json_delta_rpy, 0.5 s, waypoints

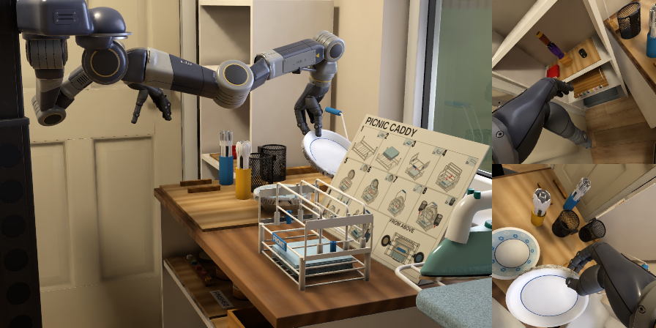R 633 -303 190, 9 -32 -94, -10 94 -33, 10, tips 14 33 125, 23 58 125, 6 59 125, -10 43 56, -22 42 51. L 405 221 176, 0 0 -100, -100 0 0, 96, tips 15 12 123, 21 -106 124, 4 -106 125, -13 -107 122, -28 -104 102. Base. Camera -526 -1711 530, 54 81 -23, 83 -55 0

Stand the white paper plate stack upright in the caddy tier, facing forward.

{"right": {"position": {"x": -7.2, "y": 1.1, "z": 84.3}, "rotation": {"roll": 16.6, "pitch": -1.8, "yaw": -29.7}, "grip": 0.00, "thumb": {"thumb_x": 2.4, "thumb_y": 21.3, "thumb_z": -7.9}, "index": {"index_x": -1.5, "index_y": -9.7, "index_z": -3.1}, "middle": {"middle_x": -0.4, "middle_y": -6.3, "middle_z": -2.3}, "ring": {"ring_x": -0.5, "ring_y": -0.4, "ring_z": -0.4}, "little": {"little_x": 0.4, "little_y": 0.0, "little_z": -0.1}}, "left": {"position": {"x": -0.2, "y": -0.2, "z": 0.2}, "rotation": {"roll": 0.0, "pitch": -0.1, "yaw": 0.0}}}
